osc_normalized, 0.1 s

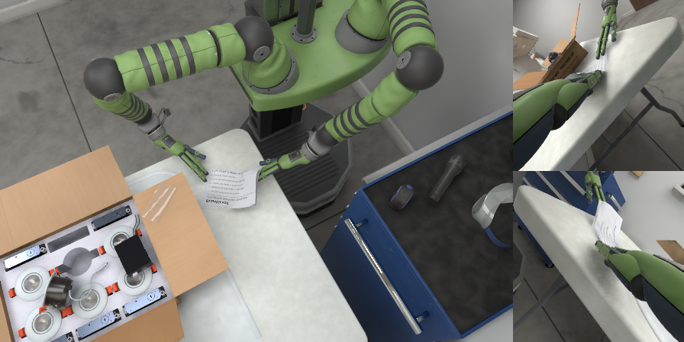R 71 -541 711, 28 -2 -96, 87 42 25, 33, tips 63 122 84, 26 165 109, 3 177 116. L 313 -241 756, 19 -21 -96, 24 96 -16, 31, tips 63 -122 85, 27 -162 112, 4 -174 119. Camera 768 -586 2061, -37 19 -91, 46 89 0

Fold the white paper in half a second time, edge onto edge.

[0.000, 0.000, 0.000, 0.000, 0.000, 0.000, 0.50, 0.000, 0.000, 0.000, 0.001, -0.008, 0.004, 0.000, 0.000, 0.000, 0.000, 0.000, 0.000, 0.000, 0.000, 0.000, 0.48, 0.000, 0.000, 0.000, 0.000, 0.000, 0.000, 0.000, 0.000, 0.000]
